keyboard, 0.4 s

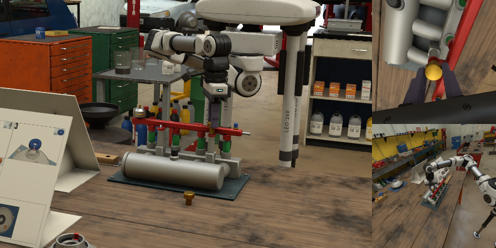R 95 398 1609, 0 100 0, -18 0 98, 26. Base. Camera 575, 1 24 97, 100 -4 0

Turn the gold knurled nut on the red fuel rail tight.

> a1 s1 k1 e44 z15
